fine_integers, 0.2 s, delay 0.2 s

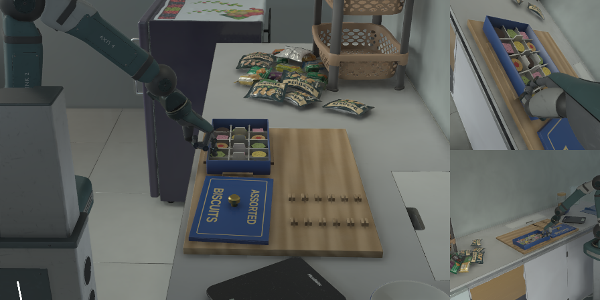R 224 -349 53, -6 14 -99, 39 -91 -15, 0, tips 33 78 95, 29 110 121, 5 41 64. Base. Camera -1228 -470 783, 90 3 -44, 2 -100 -1
22352,-34942,5321,-29300,-5973,488,0,3292,7788,9480,2874,10982,12118,527,4071,6351,0,0,0

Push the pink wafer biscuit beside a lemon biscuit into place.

22355,-35419,7690,-29295,-5939,495,0,3292,7782,9476,2863,10941,12133,527,4073,6341,-5,0,5
